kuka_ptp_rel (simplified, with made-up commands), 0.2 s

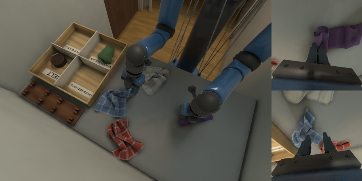R joints 9 -2 124 -1 -108 5, 442 -274 116, 24 -5 -97, 23 97 1, 39. L joints -28 12 98 2 -108 41, 458 9 63, 2 -5 -100, -23 97 -5, 8. Torso joints 656. Base. Camera 660 -139 731, -33 -17 -93, -36 93 -4

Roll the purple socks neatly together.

R: PTP_REL {A1 -0.03, A2 -0.02, A3 0.05, A4 -0.02, A5 -0.02, A6 0.02}
L: PTP_REL {A1 0.26, A2 -0.24, A3 0.49, A4 1.29, A5 1.30, A6 2.07}
L: GRIP(5.1)
